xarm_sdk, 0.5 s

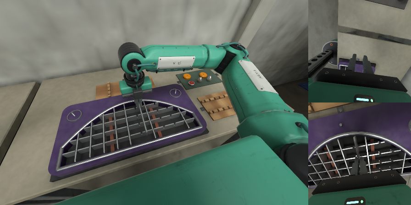R 445 -48 963, -1 0 -100, 0 -100 0, 3. L 414 483 1106, 0 0 -100, 100 0 0, 22. Base. Head -17 50. Camera 128 -20 1345, 61 -19 -77, -29 -96 0
right.set_servo_cartesian([445.1, -47.9, 962.5, -180.0, 0.5, -0.3])
right.set_gripper_position(27)
left.set_servo_cartesian([414.3, 483.2, 1105.8, 179.9, 0.0, 90.2])
left.set_gripper_position(168)
base.move(0.0, 0.0, 0.0)
head.move(-17.0, 50.1)

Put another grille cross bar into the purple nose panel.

right.set_servo_cartesian([445.4, -29.5, 939.6, -179.7, 0.5, -0.2])
right.set_gripper_position(0)
left.set_servo_cartesian([414.2, 482.5, 1106.2, 179.9, 0.0, 90.1])
